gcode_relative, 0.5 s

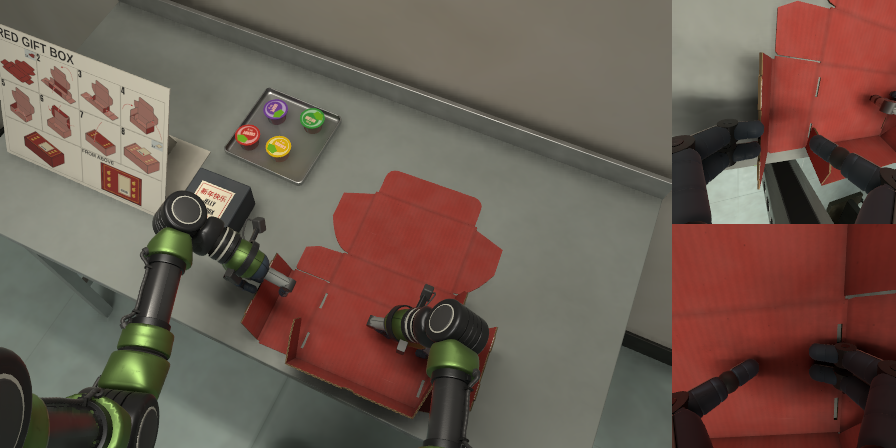R 487 -57 4, 7 1 -100, 3 -100 -1, 48, tips 0 -33 129, 12 32 131, -12 32 130. L 453 205 77, 2 -33 -94, 3 -94 33, 45, tips 0 34 129, 12 -27 129, -12 -29 129. Base. Camera 145 -101 1147, 40 21 -89, 42 -91 -2

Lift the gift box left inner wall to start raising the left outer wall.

T1 G91 G1 X0.1 Y-0.2 Z-0.1 A0.0 B-0.1 C0.0 S64.4
T2 G91 G1 X0.6 Y-15.9 Z-57.0 A6.5 B0.0 C0.0 S48.1
T2 M100 (index) 0.0 -5.6 1.5
T2 M100 (middle) 0.0 -3.6 1.5
